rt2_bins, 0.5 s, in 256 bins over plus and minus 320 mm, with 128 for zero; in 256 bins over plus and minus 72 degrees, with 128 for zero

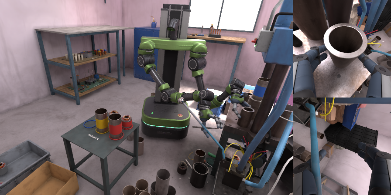R 722 246 527, 91 25 -32, 19 44 88, 80, tips 0 -49 146, 12 47 147, -12 48 147. L 548 484 549, 71 34 -62, 43 -90 -1, 74, tips 0 46 145, 12 -45 146, -12 -45 147. Base. Camera 1541 -83 1119, -89 -7 -45, -10 99 4

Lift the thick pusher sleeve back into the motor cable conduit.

0 109 104 104 128 128 128 114 128 127 128 128 128 128 128 128 128 108 117 140 123 124 122 81 128 130 128 128 126 128 128 126 128 128 128 128
